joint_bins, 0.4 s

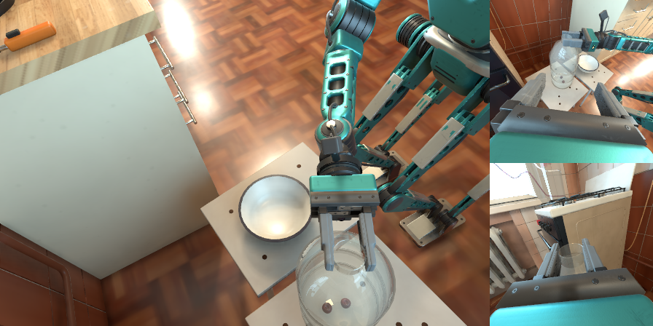R joints 50 -19 -58 44 -45 8 -103, 564 296 790, 50 87 0, 87 -50 0, 41. L joints -30 51 57 109 111 -80 128, 353 441 853, 64 -59 -49, -68 -73 -1, 94. Torso joints 24. Camera 689 405 1244, -13 -58 -80, -89 43 -17

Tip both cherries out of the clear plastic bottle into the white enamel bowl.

157 145 84 153 145 100 171 85 128 128 128 128 128 128 128 255 128
